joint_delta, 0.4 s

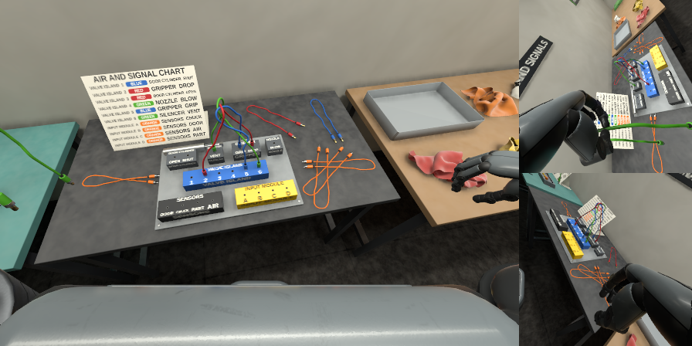R joints 55 141 -80 125 153 -44 -71, 331 -469 310, 0 -1 -100, 76 65 0, 24, tips 17 26 124, 25 67 125, 6 67 125, -14 68 121. L joints 78 143 -68 114 139 -65 -63, 382 529 513, 25 24 -94, -69 73 0, 0, tips 18 -37 108, 24 -53 109, 6 -45 63, -14 -43 57. Torso joints 773. Base. Head 0 57. Camera 120 0 714, 54 0 -84, 0 -100 0

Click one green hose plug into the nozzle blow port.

R500500500500500500500501t500500500i500500500r500501500 L500500500500500500500501t500492497i500506497m500500500r500501500 B500500500
